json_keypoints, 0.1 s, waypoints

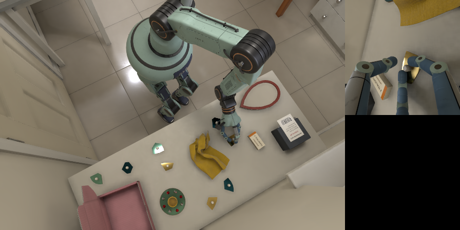R 478 -124 786, 67 -42 -61, -51 34 -79, 22, tips 0 -19 147, 17 9 147, -16 9 147. Base. Camera 365 -456 1933, -16 20 -97, 78 63 0
{"arm": {"points": [397.6, -73.8, 859.7, 488.8, -131.3, 802.9, 467.3, -117.2, 769.6], "thumb": [0.0, -19.3, 146.9], "index": [16.6, 9.5, 146.6], "middle": [-16.2, 9.4, 146.7]}, "base": [0.0, 0.0, 0.000]}

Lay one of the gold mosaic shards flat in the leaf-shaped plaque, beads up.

{"arm": {"points": [397.3, -73.4, 857.9, 487.3, -130.8, 800.0, 468.9, -118.3, 770.7], "thumb": [0.0, -18.7, 146.3], "index": [10.6, 6.5, 144.6], "middle": [-10.2, 5.4, 144.7]}, "base": [-0.1, 0.0, 0.000]}
